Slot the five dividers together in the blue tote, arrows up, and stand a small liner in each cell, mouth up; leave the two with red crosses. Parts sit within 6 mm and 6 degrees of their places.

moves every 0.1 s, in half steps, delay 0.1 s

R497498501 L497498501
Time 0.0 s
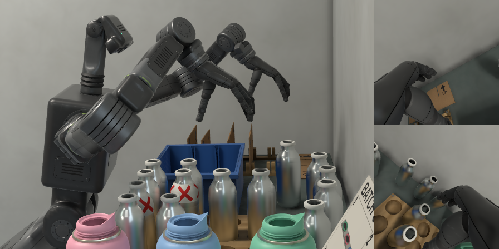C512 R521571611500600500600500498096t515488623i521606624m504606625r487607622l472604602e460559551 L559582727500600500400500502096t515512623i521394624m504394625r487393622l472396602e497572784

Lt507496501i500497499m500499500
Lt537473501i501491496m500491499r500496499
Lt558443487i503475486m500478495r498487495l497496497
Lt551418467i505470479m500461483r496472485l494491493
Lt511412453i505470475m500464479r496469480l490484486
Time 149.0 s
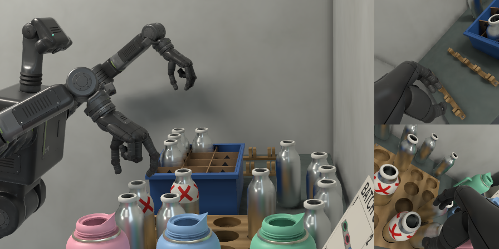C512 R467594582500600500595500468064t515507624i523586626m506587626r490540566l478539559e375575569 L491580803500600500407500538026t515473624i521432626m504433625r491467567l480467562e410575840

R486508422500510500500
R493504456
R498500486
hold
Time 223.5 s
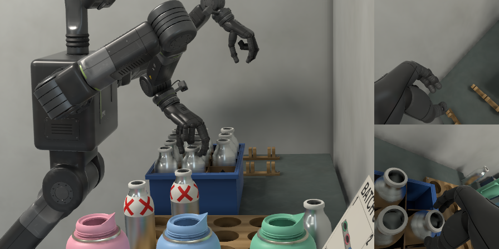C512 R500606671503600498580497440056t512510624i521582626m504580625r490543556l478542551e492516623 L545555778500600500407500538026t515473624i521432626m504433625r491467567l480467562e468555811

R498492499t503499500i503502500m502504500r500498507l501497506
R499464497t503498500i503503500m502504500
R501436492
R515432465
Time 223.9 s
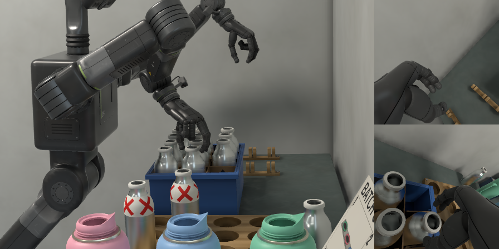C512 R500603671503600498580497440061t514509624i523585626m506585625r490541561l479540555e491515622 L545555778500600500407500538026t515473624i521432626m504433625r491467567l480467562e468555811

R532446433r500500502l500500502
R542468409r500500502
R548482401r500500502
R549488399l501500502
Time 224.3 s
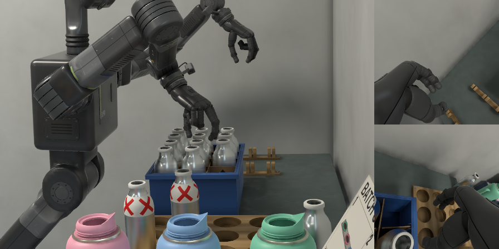C512 R508592656502600498580497440063t515508624i524586625m506586625r490541564l478539558e485510605 L545555777500600500407501538026t515473624i521432626m504433625r491467567l480467562e468555811

R548488401500500500500r500499501e456512406
R548490401e453514414
R548492401e452520420
R549494399500500500500e453526427
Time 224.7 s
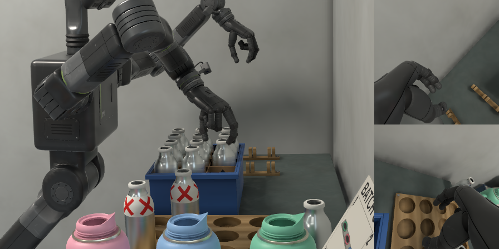C512 R518590635502600499580498440063t515508624i524586625m506586625r490540566l479539560e475513583 L545555778500600500407501538026t515473624i521432626m504433625r491467567l480467562e468555811

R549496399e455528434
R549496399e457528444
R549498399500502500500e462528453
R548500401e466528459
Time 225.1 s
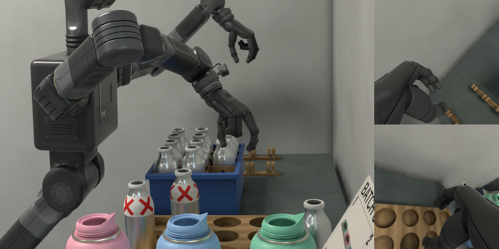C512 R528590617501600499580498440063t515508624i524586625m506586625r490540566l479539560e465519569 L545555777500600500407501538026t515473624i521432626m504433625r491467567l480467562e468555811

R550502402e472540459
R549504399e476548461
R549506399500500500500
R548506401
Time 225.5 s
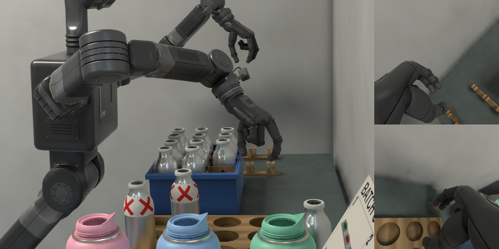C512 R540590593500600499579499439063t515508624i524586625m506586625r490540566l479539560e459527560 L545555777500600500407501538026t515473624i521432626m504433625r491467567l480467562e468555811

R548508401
R548510401501500498500
R548512401
R549512404
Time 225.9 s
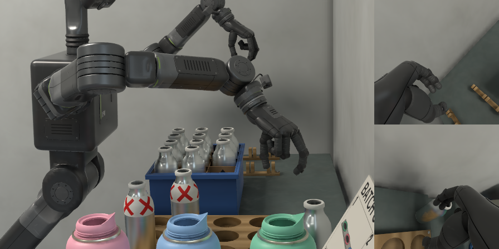C512 R551593572500600500580500439063t515508624i524586625m506586625r490540566l479539560e458533557 L545555777500600500407500538026t515473624i521432626m504433625r491467567l480467562e468555811

R547512407500500500500
R543510418e523510512
R533506434
R518502464
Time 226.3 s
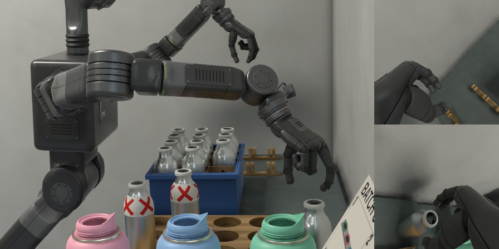C512 R560596553499600500580501439063t515508624i524586625m506586625r490540566l479539560e462536558 L545555777500600500407500538026t515473624i521432626m504433625r491467567l480467562e468555811

hold
hold
hold
hold
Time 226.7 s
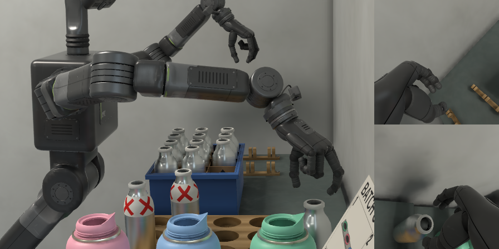C512 R562596550500600500580500439063t515508624i524586625m506586625r490540566l479539560e464537559 L545555777500600500407500538026t515473624i521432626m504433625r491467567l480467562e468555811

hold
R500498500
R499498502
R499498502
hold
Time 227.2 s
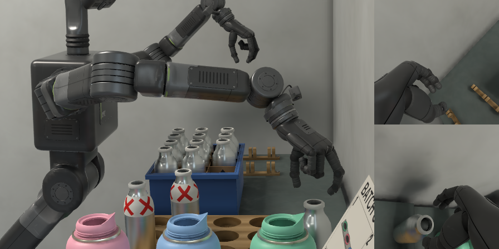C512 R562596550500600500580500439063t515508624i524586625m506586625r490540566l479539560e464537559 L545555777500600500407500538026t515473624i521432626m504433625r491467567l480467562e468555811

hold
R496522498t500505500i500495500m500495500
R497546497
R497558497t500505500i500495500m500495500
R499550497t500504500i500495500m500495500
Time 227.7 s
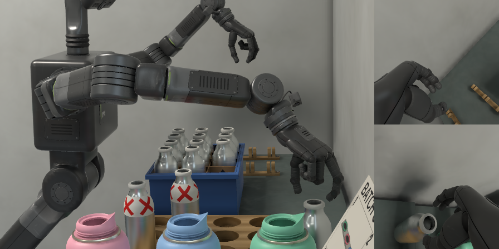C512 R562601550500600500580500439057t515511624i524583625m506583625r490540566l479539560e464539559 L545555777500600500407500538026t515473624i521432626m504433625r491467567l480467562e468555811

R498528499t500504500i500495500m500495500
Rt500504500i500495500m500495500
Rt500504500i500495500m500495500
Rt500504500i500495500m500495500
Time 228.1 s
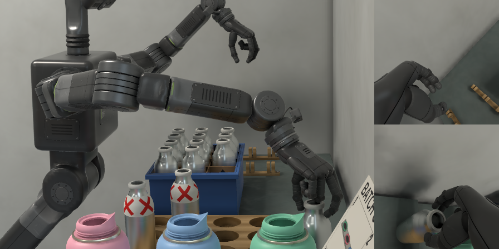C512 R562608550500600500580500439046t515516624i524577626m506577625r490540566l479539560e465542559 L545555777500600500407500538026t515473624i521432626m504433625r491467567l480467562e468555811

Rt500504500i500495500m500495500
Rt500504500i500494500m500495500
Rt500504500i500494500m500495500
Rt500504500i500494500m500495500
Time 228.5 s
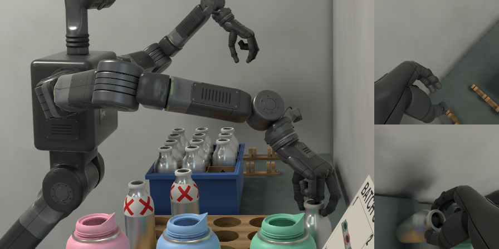C512 R562608550500600500580500439037t515519624i524572626m506572625r490540566l479539560e465542559 L545555777500600500407500538026t515473624i521432626m504433625r491467567l480467562e468555811

Rt500499500i500499500m500495500
Rt500503499i500498499m500499499
Rt500509499i499496499m500498499r500500499l500500498
Rt501515497i499494498m500496498r500500497l500500497
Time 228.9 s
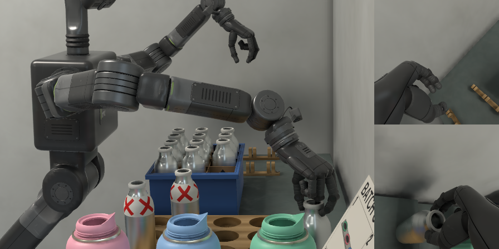C512 R562608550500600500580500439032t515520624i524568625m506568625r490540566l479539560e465542559 L545555777500600500407500538026t515473624i521432626m504433625r491467567l480467562e468555811

R498498499t501511498i499495499m500496499l501500497
Rt501511498i499493498m500495498r500500497l501500497
R496498498m500494498r500500497
Rl500500498
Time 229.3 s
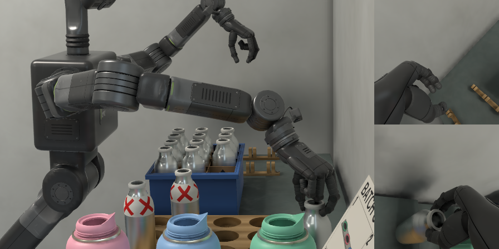C512 R562608550500600500580500439030t515522624i524568625m506568625r490540563l479539557e465542559 L545555777500600500407500538026t515473624i521432626m504433625r491467567l480467562e468555811

Rr500500497l500500498
Rt501512498l500500498
Rr500501497l500501498
Ri499493499l500501498
R496482505m500494498r500501498
R492456514t501513497r500501499l500501498
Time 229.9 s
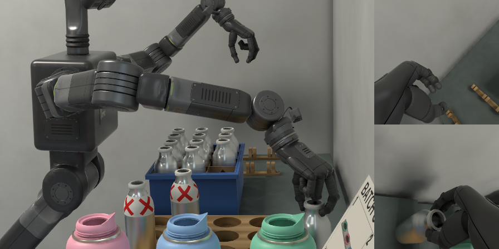C512 R562608549500600500580500439030t515522624i524567625m506568625r490540558l479540553e465542559 L545555777500600500407500538026t515473624i521432626m504433625r491467567l480467562e468555811

R487438536501498498500t501514497i499492498m500493498r500501499
R475440566500496500500r500501499l500501499
R468450587500494500500i499491498r500501499e483466499
R465458594500492500500r499501499e487470501
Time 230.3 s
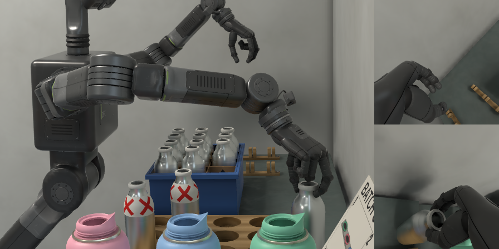C512 R559598557500600500580500440030t515523624i524567626m506568625r490541557l478541551e462537558 L545555777500600500407500538026t515473624i521432626m504433625r491467567l480467562e468555811

R465464594e491470505
R465464594501494503500
R464462596501494503500
R464462596500494500500
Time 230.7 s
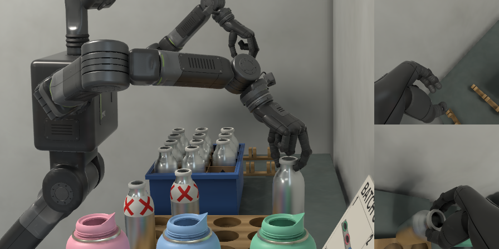C512 R552590577500600500583500444030t515522624i524567626m506567625r490542556l478541551e459531558 L545555777500600500407500538026t515473624i521432626m504433625r491467567l480467562e468555811

R465462594500492500500
R465462594502492501500
R467464595502494501500
R465464594500494500500e519462532
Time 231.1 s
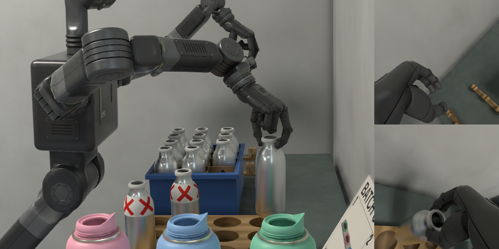C512 R545583598500600500586500449030t515522624i524567626m506567625r490542556l478541551e461525562 L545555777500600500407500538026t515473624i521432626m504433625r491467567l480467562e468555811

R465464594500494500500e519458537
R465462594502494501500
R465464594501494503500
R465462594500494500500
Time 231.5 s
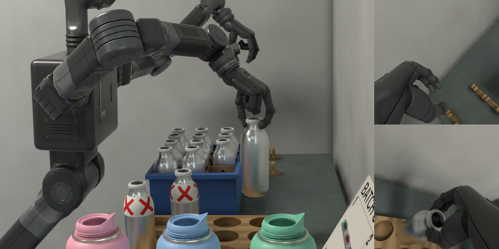C512 R538576618501600500588499452029t515522624i524567626m506567625r490542556l478541551e465518569 L545555778500600500407500538026t515473624i521432626m504433625r491467567l480467562e468555811

R465464594500494500500
R466466592502494501500e521462557
R463468593502494501500e518460563
R463470595500494500500e519464565
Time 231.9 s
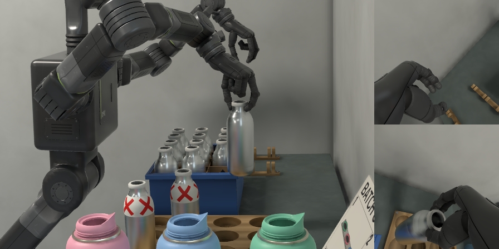C512 R532569636500600500590499455029t515522624i524567626m506567625r490542556l478541551e470510580 L545555778500600500407500538026t515473624i521432626m504433625r491467567l480467562e468555811

R465474594500494500500e520470568
R465476594502492501500e517472571
R469488580502494501500
R477512558502496501500
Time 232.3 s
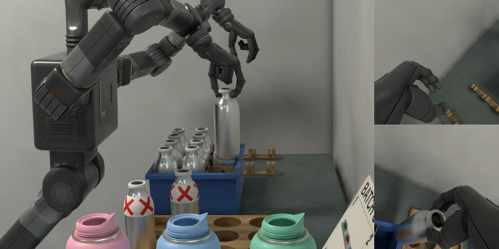C512 R524563659500600500592500460029t515522624i524567626m506567625r490542556l478541551e474503595 L545555778500600500407500538026t515473624i521432626m504433625r491467567l480467562e468555811

R487522529
R493514510
hold
hold
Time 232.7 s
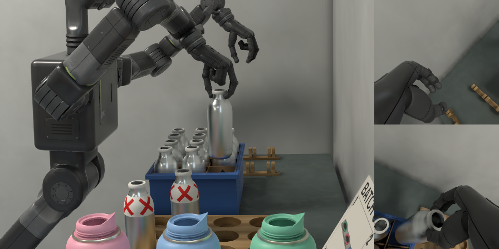C512 R521566668500600500592500462029t515522624i524567626m506567625r490542556l478541551e477502602 L545555778500600500407500538026t515473624i521432626m504433625r491467567l480467562e468555811

hold
R495516502497500497500
R492536503496500494500
R493546501498500495500
